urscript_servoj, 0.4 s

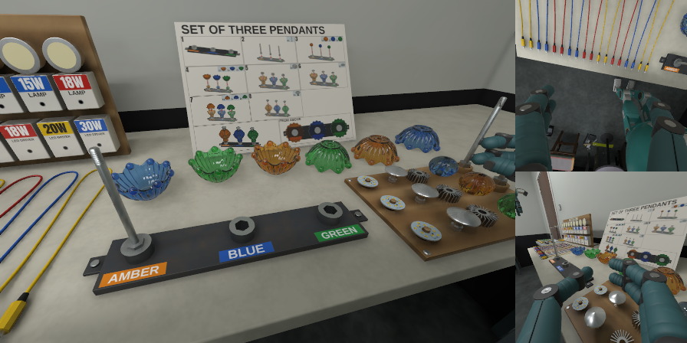R joints -23 93 -25 108 44 59 104, 321 -372 115, 72 69 -1, 69 -72 -1, 22, tips 0 -20 146, 12 19 147, -12 19 147. L joints 12 125 10 117 -55 82 -55, 335 372 292, 0 0 -100, 7 -100 0, 126, tips 0 75 145, 12 -74 147, -12 -74 147. Torso joints 469. Base. Head -18 32. Camera 193 -27 241, 80 -26 -53, -31 -95 0
servoj([-0.4000, 1.6221, -0.4437, 1.8928, 0.7738, 1.0343, 1.8168]) # right
rq_move(211) # right
set_thumb([0.000, -0.020, 0.146]) # right
set_index([0.012, 0.019, 0.147]) # right
set_middle([-0.012, 0.019, 0.147]) # right
servoj([0.2018, 2.1752, 0.1739, 2.0365, -0.9653, 1.4363, -0.9613]) # left
rq_move(0) # left
set_thumb([0.000, 0.075, 0.145]) # left
set_index([0.012, -0.074, 0.147]) # left
set_middle([-0.012, -0.074, 0.147]) # left
set_torso([0.469])
set_base([0.000, 0.000, 0.0000])
set_head([-0.3117, 0.5633])

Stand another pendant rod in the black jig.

servoj([-0.3443, 1.5936, -0.5066, 1.4467, 0.6362, 1.3751, 2.1036]) # right
rq_move(210) # right
set_thumb([0.000, -0.021, 0.146]) # right
set_index([0.012, 0.018, 0.147]) # right
set_middle([-0.012, 0.018, 0.147]) # right
